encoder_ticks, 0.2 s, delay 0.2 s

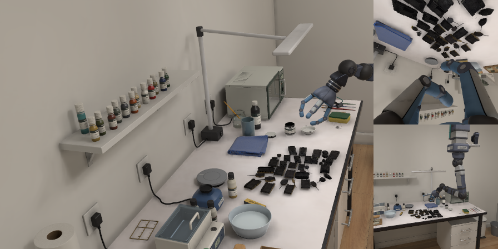R joints -123 -20 129 -2 -68 -55, -199 288 968, -38 55 -74, -92 -14 37, 70, tips 0 28 101, 26 0 147, 0 114 129, -26 0 146. Torso joints 582. Base. Camera -1892 -109 1731, 80 46 -40, 45 -89 -13
645,1826,3517,2021,1279,1417,70,0,28,101,26,0,147,0,114,129,-26,0,146,582,0,0,2048

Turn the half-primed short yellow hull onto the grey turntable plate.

645,1826,3517,2020,1279,1418,70,0,28,101,26,0,147,0,115,128,-26,0,146,582,-12,-4,2048
